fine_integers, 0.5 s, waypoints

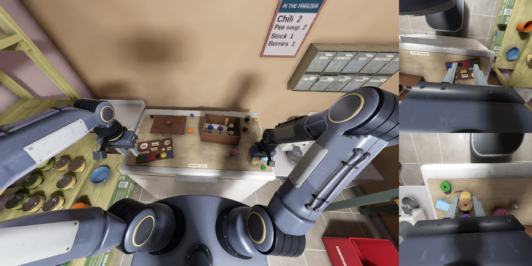R 382 -299 56, 0 0 -100, -6 100 0, 31. L 293 290 263, 0 -1 -100, 0 100 -1, 38. Base. Head 2 53. Camera 46 2 737, 60 2 -80, 4 -100 0
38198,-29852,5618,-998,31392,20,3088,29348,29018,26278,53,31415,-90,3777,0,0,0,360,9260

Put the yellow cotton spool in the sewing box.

47296,-20962,15217,-1002,31387,31,2645,29335,29005,26236,53,31413,-93,3777,2,-3,0,360,9260
